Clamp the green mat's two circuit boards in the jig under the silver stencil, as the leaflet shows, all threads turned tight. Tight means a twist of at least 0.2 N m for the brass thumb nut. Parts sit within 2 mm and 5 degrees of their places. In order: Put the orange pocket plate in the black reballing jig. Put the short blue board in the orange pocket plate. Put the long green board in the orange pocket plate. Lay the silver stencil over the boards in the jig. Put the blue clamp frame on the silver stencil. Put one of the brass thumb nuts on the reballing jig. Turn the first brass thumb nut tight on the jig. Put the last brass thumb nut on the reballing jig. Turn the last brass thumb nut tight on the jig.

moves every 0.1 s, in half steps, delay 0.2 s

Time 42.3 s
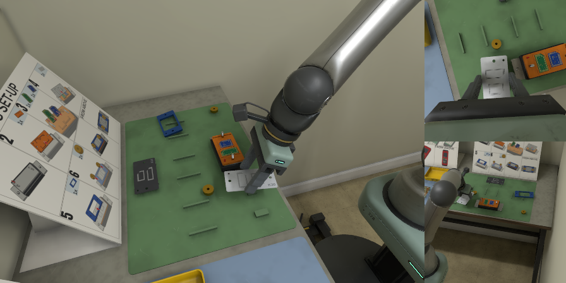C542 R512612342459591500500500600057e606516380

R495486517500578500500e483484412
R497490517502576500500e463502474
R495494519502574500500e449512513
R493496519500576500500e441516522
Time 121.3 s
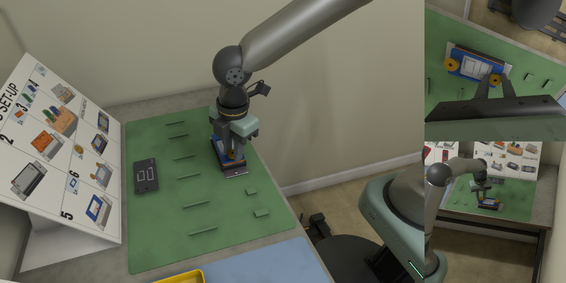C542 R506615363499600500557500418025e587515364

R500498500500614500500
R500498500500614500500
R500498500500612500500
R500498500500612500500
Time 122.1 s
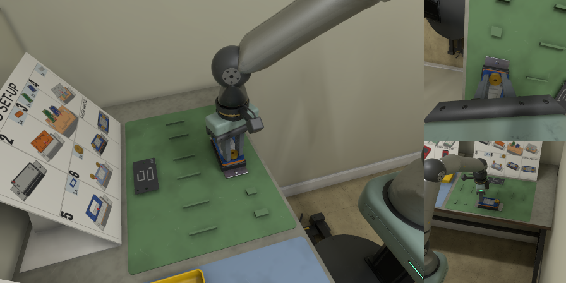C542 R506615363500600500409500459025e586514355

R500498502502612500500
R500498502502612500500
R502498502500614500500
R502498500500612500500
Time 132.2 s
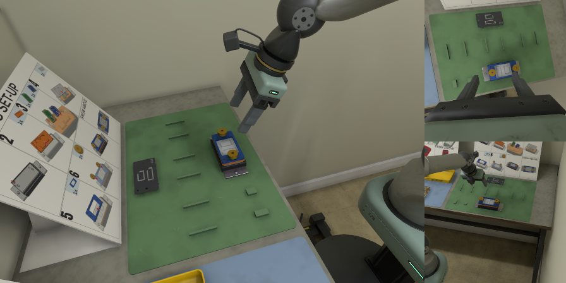C542 R509586363458591508486485598070e618507342

done
